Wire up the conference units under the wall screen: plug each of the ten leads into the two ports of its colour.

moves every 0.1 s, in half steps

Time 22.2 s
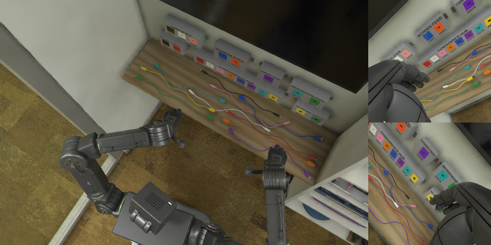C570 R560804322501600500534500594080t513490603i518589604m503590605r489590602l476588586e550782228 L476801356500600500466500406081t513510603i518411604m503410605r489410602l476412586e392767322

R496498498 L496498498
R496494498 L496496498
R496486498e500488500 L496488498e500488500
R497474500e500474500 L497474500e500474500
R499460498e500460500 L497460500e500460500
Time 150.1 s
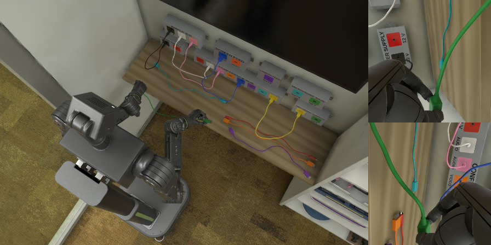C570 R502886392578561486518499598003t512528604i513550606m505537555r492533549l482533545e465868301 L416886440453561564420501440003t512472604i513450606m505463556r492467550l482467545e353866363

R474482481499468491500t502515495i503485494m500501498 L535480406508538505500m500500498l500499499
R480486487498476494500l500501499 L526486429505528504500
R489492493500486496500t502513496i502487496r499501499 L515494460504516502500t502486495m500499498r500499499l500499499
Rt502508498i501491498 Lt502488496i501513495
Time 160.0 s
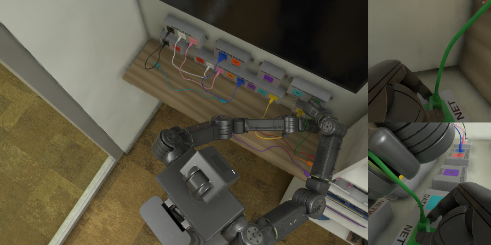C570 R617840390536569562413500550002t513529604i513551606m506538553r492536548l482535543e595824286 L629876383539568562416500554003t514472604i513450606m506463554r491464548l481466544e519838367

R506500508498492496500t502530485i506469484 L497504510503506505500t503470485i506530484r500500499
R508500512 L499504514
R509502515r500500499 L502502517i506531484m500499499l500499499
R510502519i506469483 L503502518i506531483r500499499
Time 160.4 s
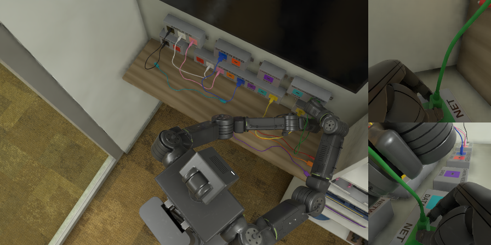C570 R618840390535569563412502547001t514530604i514551606m506538553r492536547l482535543e595822289 L629877384539568561417498556002t514470604i513449606m506462553r491464548l481465543e520837368

R511504522498500499500 L504504521e509484508
L502504520
R507504516
hold
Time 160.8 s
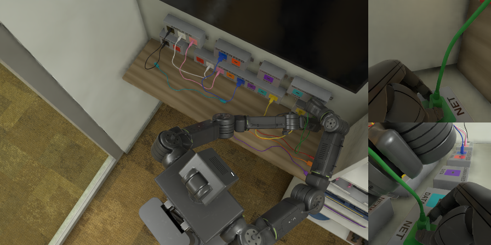C570 R618840392535570563412502547001t515530604i513551606m506538553r492536547l482535543e594820291 L630877385540568561417498556002t514470604i513449606m506462553r491463547l481465543e521835369

hold
hold
R504504508 L498502512
R499504504 L496502507
R497502500 L495500503
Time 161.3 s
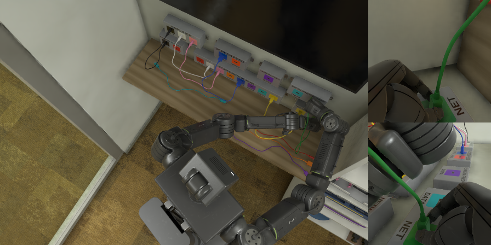C570 R618840391535570563412502547001t514530604i513551606m506538553r492536547l482535543e595821291 L630877385540568561417498556002t514470604i513449606m506462553r491463547l481465543e521835369

R494502495t500522490i504475489 L494500501t501478490i504525488
R494500495500498500500t500508497i501491497 L493498499500498500500t500492497i501509497
Rt501500500i500501500 Lt500501500i500499500
Rt501499500i500501500 L494498501i500499500
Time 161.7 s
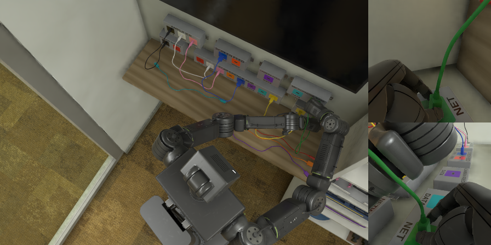C570 R618840391535570563411502546003t513529604i513551606m506538553r492536547l482535543e595822289 L629877385539569561417498556003t514470604i513448606m506462553r491463547l481465543e520836369

R494498498501500498500t501499500i500502500 L494498498500498500500t500502500i500499500
R492490491504506498500t501498500i500502500 L491492492501496498500t500503500i500499500
R490482481507514498500t501495500i500506499m500500501r500499501l500500501 L483482486503494497500t500506500i499496499m500500501r500501501l500500501
R487474456513522497500t500494500i500504499m500499504r500498503l501498502 L466472482502494494500m500499503r500500503l500500502
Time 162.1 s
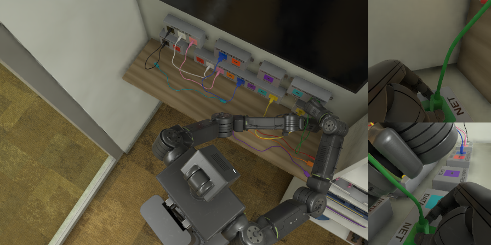C570 R618839390537568563413502549008t514526604i513555606m506538553r492536547l482535543e596823286 L628876384538568563416498554009t514474604i513444607m506462553r491464547l481465543e518838369

R486472429518526494500t499497500i500502499r500499505l500498504 L446466484502494494500t499503500i499498498m500501506r500501504l501501503
R490478399522526489500m500500505l500499503 L423470499501498498500m500501504r500503504l501502505
R492490380523524485500t499498500i500502500m500500505r500500502l500500502 L407474512500502500500t499501501i500501500m500500503r500502504l501501503
R489508380519526487500m500500505r500500502l500500501 L397480519500504503500m500500502r500501504l500500502
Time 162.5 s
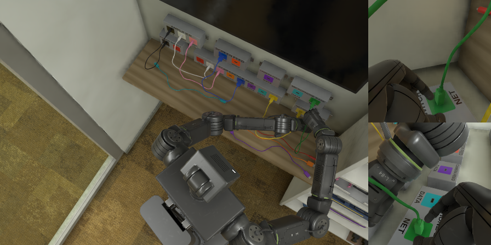C570 R617835377549560563420500561012t513522604i513557605m506537558r492535552l482533547e598832266 L619871383538567564415499552012t513477604i512442605m506463558r491466552l482466547e507844374

R482526392513532490500l500500501 L395486512502502501500i500502500l500500501
R471546412507538495500l500500501 L398492492507492498500m499500502l500500501
R465558425501544498500i500499500r500500502l500500501 L403498467514480493500i500501500r500500501
R462566433499546502500l500500501e430572453 L402502449517474488500m500500502
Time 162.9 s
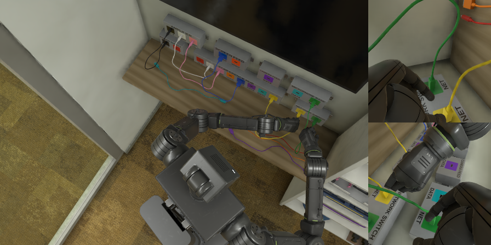C570 R614840359564553556434500575015t513520604i513559605m506537562r492534553l482533548e593841248 L602869383538565566414498551013t513478605i512443605m505463560r491466555l482466549e492850378

R462568433497548503500r500499502l501500502 L399506441519472487500l500500501
R462568433497550503500 L393512438520476488500
R464568434497550503500 L386520438518480491500m500501501
R462570436499550502500 L382524439518482494500l501501501
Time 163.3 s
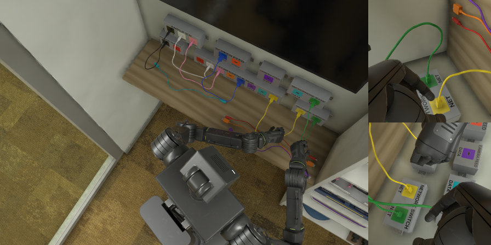C570 R608853345577554533461499592015t513520604i513559605m506537562r492533556l483533550e578853241 L582870373531554579407500537012t513478605i512443605m506463562r491466555l481466550e477860369

R464570437499550502500 L381526447515482494500t500502500i500498500
R462570436499550502500 L383526466510478498500
R464570434497550503500 L387528490503472500500
R465572435497550503500 L392528515494464501500e416508444
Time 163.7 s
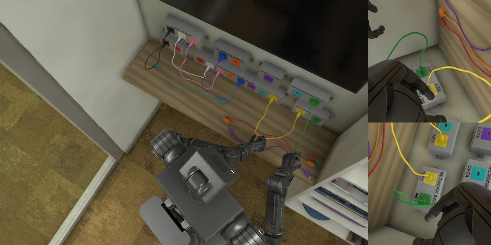C570 R602865334582556510489498599015t513520604i513558605m506537562r492533556l483533550e559862237 L561875366522548585403501525015t513480605i513442605m505464562r491466556l482467550e460864361

R465572435497550503500 L395530533490458500500e417508424
R465572435497550503500 L396530542489454501500e421506410
R465568438496548502500 L398530543487456503500e430500415
R471558448497542500500 L413526537489462504500e448496437
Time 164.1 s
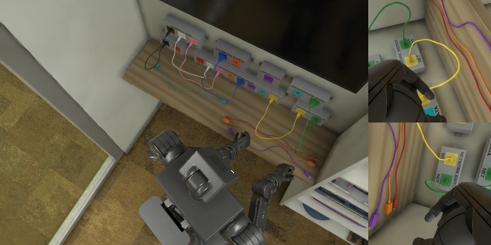C570 R596877322581557486518499598015t513520604i513558605m506537562r492533556l483533550e540866235 L543880373501554584400502500015t513480605i513441605m505464562r491466556l482467550e446864348

R478544461497532500500 L436520528492472504500e464496450
R488528477 L462514515496482502500e481498466
Le492500481
L494502501
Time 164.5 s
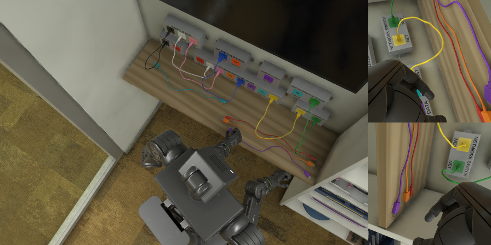C570 R593882316578557474531500595015t513520604i513558605m506537562r492533556l483533550e532866235 L534883377490558581401501487015t513480605i513441605m505464562r491466556l482467550e441864341

R498500499
hold
hold
hold
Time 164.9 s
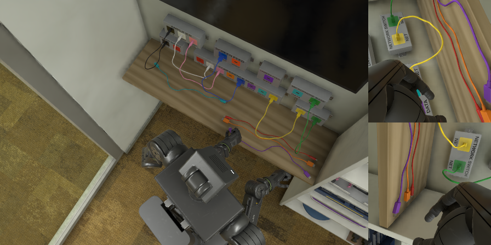C570 R593883316578557474532500595015t513520604i513558605m506537562r492533556l483533550e532866235 L534883377489557581401500487015t513480605i513441605m505464562r491466556l482467550e441864341

R500500500 L501500498
L503500500
hold
hold
hold
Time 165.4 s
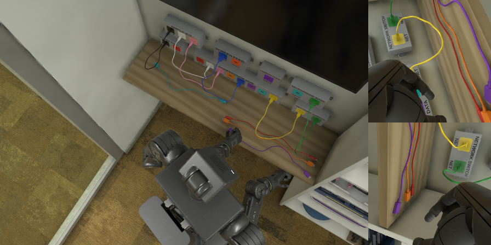C570 R593883316578557474532500595015t513520604i513558605m506537562r492533556l483533550e532866235 L534883377489557581401500487015t513480605i513441605m505464562r491466556l482467550e442864341

L498500499 B500501500
B499506504
B497516511
B495528518
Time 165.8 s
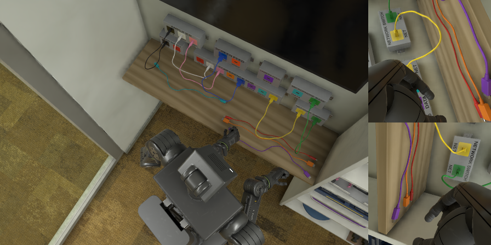C570 R590883320578558476529500596015t513520604i513558605m506537562r492533556l483533550e530866237 L530883380487557581401500485015t513480605i513441605m505464562r491466556l482467550e439864343

B494538525
B492547531
B490554536
B489559539
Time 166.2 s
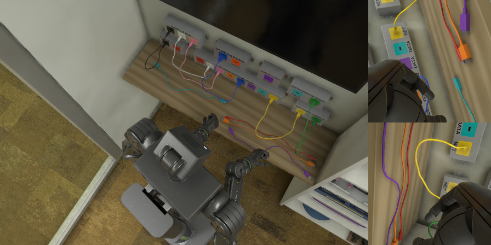C570 R569883345580557483520500598015t513520604i513558605m506537562r492533556l483533550e519866254 L503883398480557579403500475015t513480605i513441605m505464562r491466556l482467550e419864351

B489561540
B489562540
B489560539
B490555537
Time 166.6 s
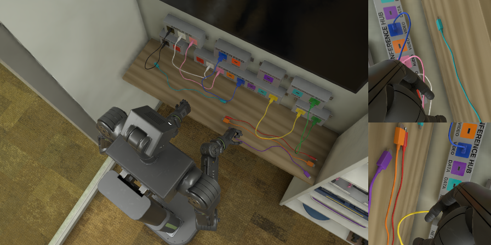C570 R540883371582557493509500600015t513520604i513558605m506537562r492533556l483533550e502866275 L469883416471558576407500464015t513480605i513441605m505464562r491466556l482467550e391864359

B491548533
R504500495 B493540527
B495530520
B497519512
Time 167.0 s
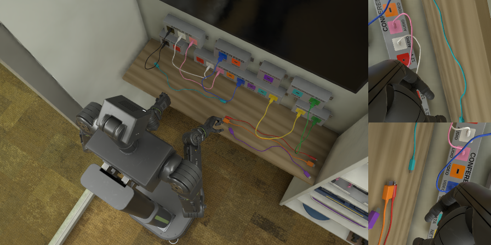C570 R521883385582557499501500600015t513520604i513558605m506537562r492533556l483533550e489866287 L446883424465558574410500457015t513480605i513441605m505464562r491466556l482467550e371864362

B499508505
hold
hold
hold
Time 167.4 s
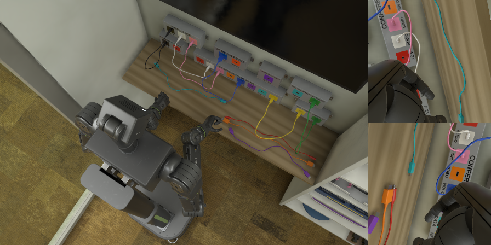C570 R521883385582557499501500600015t513520604i513558605m506537562r492533556l483533550e487866289 L446883424465557574410500457015t513480605i513441605m505464562r491466556l482467550e369864362

hold
hold
R487510506499502503500 L483506514499500498500
R477522512500504507500e498504518 L469516529496498498500
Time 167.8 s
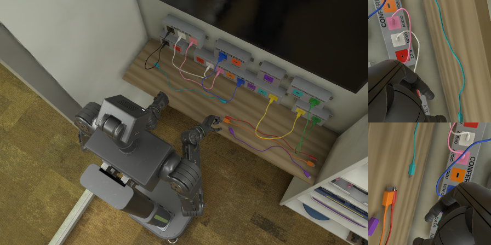C570 R519884386582558499501500600015t513520604i513558605m506537562r492533556l483533550e487866289 L444883426465558574410500457015t513480605i513441605m505464562r491466556l482467550e368864363

R460540526500506512500e495508532 L446530554492496495500
R449552540501510513500e484508546 L427540575490496495500
R460552557501510513500e476510566 L418544591490494495500
R480544572500512512500 L423544598490494495500
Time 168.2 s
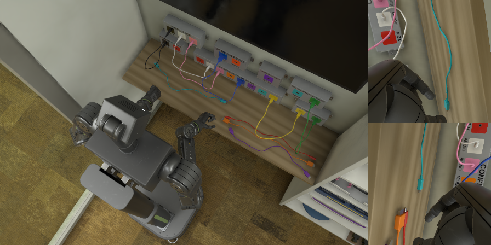C570 R512892393577564495507500600015t513520604i513558605m506537562r492533556l483533550e484868297 L433891439465563569411500454015t513480605i513441605m505464562r491466556l482467550e359859369

R506532587500510507500 L452538607492492495500
R526522595499510503500 L487530616494492499500
R536518600501510502500e522492612 L516522625497490499500
R540516603500510500500e541484616 L531520630500490500500
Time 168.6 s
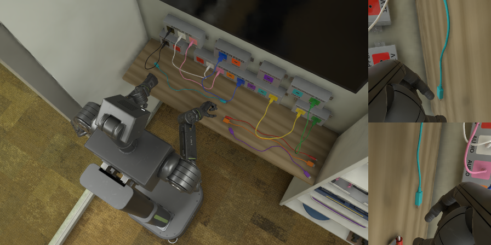C570 R516897410575565489514501599015t513520604i513558605m506537562r492533556l483533550e483868315 L430896459462566565414500450015t513480605i513441605m505464562r491466556l482467550e361858380

R540514603502510499500e560474619 L537518631502490499500
R538512599502510499500e566464617 L538516625502490499500
R533508581503508501500e558460598 L531512604
R525506558501506502500e543464574 L524508575500496500500
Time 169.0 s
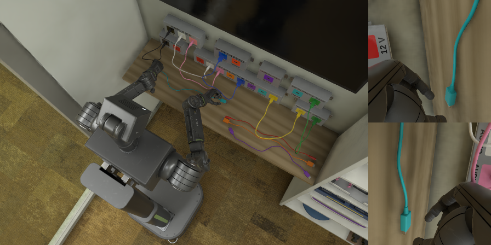C570 R522899427575564485520500598015t513520604i513558605m506537562r492533556l483533550e493863334 L435900481458565563417500445015t513480605i513441605m505464562r491466556l482467550e375860393

R517502530e525476543 L514502541
Re513488520 L510498515
hold
hold
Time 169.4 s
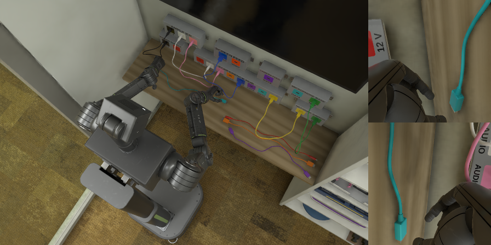C570 R523900429575565484521500598015t513520604i513558605m506537562r492533556l483533550e496860339 L437900484458566563417500445015t513480605i513441605m505464562r491466556l482467550e379859397

R502498499500500500500 L501498497
hold
hold
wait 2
R501498494 L502496496
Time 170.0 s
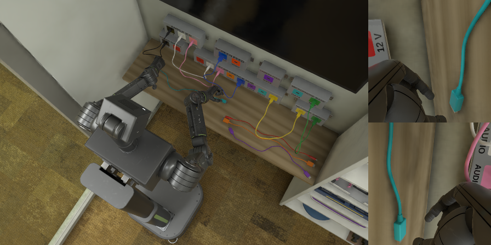C570 R524900429575565484521500598015t513520604i513558605m506537562r492533556l483533550e496860340 L437900484458565563417500445015t513480605i513441605m505464562r491466556l482467550e379859397

L502496496
L502496496
R502500496
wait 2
R501498497 Lr501499500
R501500497500504500500 L501500497
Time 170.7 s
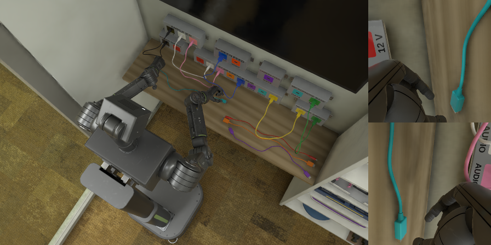C570 R524900429575565484521500598015t513520604i513558605m506537562r492533556l483533550e497860339 L437900484458565563417500445015t513480605i513441605m505464562r492466556l482467550e379859397

R502504499500508500500e501494513 L501502497
R504510500500518500500e500486529 L501508497
R507516500500530500500e499476546 L502516499501500502500r499500500
R508522497501536502500e494470556 L502522499r499501500
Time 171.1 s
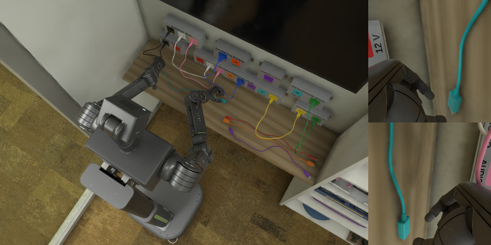C570 R524901429573565477530500595015t513520604i513558605m506537562r492533556l483533550e496858343 L437901484458565563417500445015t513480605i513441605m505464562r492466555l482467550e379859396

R508528497501534502500e492466558 L502528499
R505530497500524500500e493470548 L501530497
R503528498502514499500e496476534 L500528496
R501520497t500504500i500495500e500484522 L501522497t500494500i500505500
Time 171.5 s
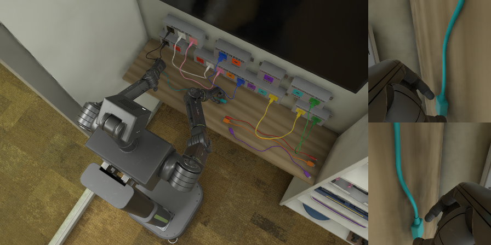C570 R525907429568565466545500589015t513520604i513558605m506537562r492533556l483533550e495853352 L437907484458565563417500445015t513480605i513441605m505464562r492466556l482467550e381860396

R502512496e505490511 L501512497
Rt500504500i500495500e506494506 L501506497500498500500t500494500i500506500
R502502496498498501500t500504500i500495500 Lt501494500i501506500
Ri500495500 L499502498500498500500t501494500i501507500
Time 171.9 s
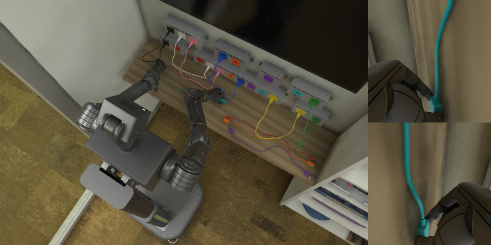C570 R525908429568565466545499589008t512524604i513554606m506537562r492533556l483533550e496852353 L437908484457565563417500444008t512474605i512444606m505464562r492466556l482467550e382860395

R502502499t500504500i500494500 Lt500494499i501509499
Rt500501500i500497499e508496502 Lt501498499i501506499
R501500497t501510497i502489496m500500499r500500499l500500499 Lt501490497i502513496m500500499r500500499l500500499
R503492491t502518494i504481492m500500497r500500497l500500498e522500493 L495492496t502483493i503520492m500500497r500500497l500500498
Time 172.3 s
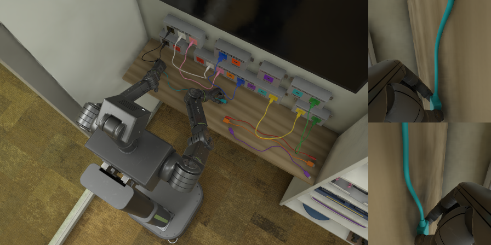C570 R525908429568565466545500589006t512526605i513552606m506537562r492533555l483533550e497851353 L437908484458565563417501444004t512472605i512446607m505464562r492466555l482467550e382861395

R504480483t502522492i504477491 L490480492t503478491i505525489l501500498
R500462467501496502500m500500497l500500498e513532446 L481460479500502500500m500500497l501500498
R499444443501494502500t503518494i501481492m500500497r500500498l500500498e490556411 L471440462500504500500t502483494i503516494m500500497r500500498l501500498
R498434416501488502500t504520493i502479491r500500498e472570380 L460432438500506500500t501489497i502510497r500500498
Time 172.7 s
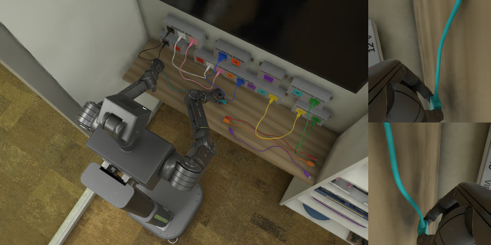C570 R525905426568565467543500590004t510527604i515550606m506537559r492533553l482533547e499856345 L435904483458565563417500444003t512472605i513448606m506464559r492466553l483467548e376860394

R492434391502484499500t505522492i504478490m500500497r500500498l500500498e461568358 L455434415500508500500t501486495i502512496m500500497r500500498l500500498
R481442374501478497500t504522492r500500498e451558346 L453446394500510500500t502485495i503516495r500500498l500500498
R473454365501474497500m500500498r500500498l500501498e444542339 L454456380500510500500t502483494i503518493m500500497r500500498
R471462366500474496500m500500498r500500498e460524342 L464466374498510501500t502481493i503520492r500500498l500499498
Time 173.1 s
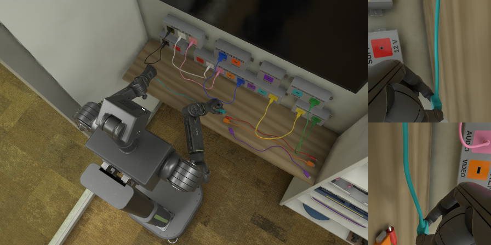C570 R523894408570567475533500594004t511526604i513550606m506537556r492533550l482533545e492867319 L427894468461565565414501449004t512472605i514448606m506464556r492467550l482467546e360857386

R473468373500474496500 L477470372501508502500t502479492i502522491r500499498
R479472390498476494500e500494371 L506472380502508503500t503478491i503523490m500499499
R492476410498480494500m500501498r499501499l500501499e497488392 L539476387505506504500m500499499l500499499
R502478430497482492500e489486412 L569478393508504505500r500499499
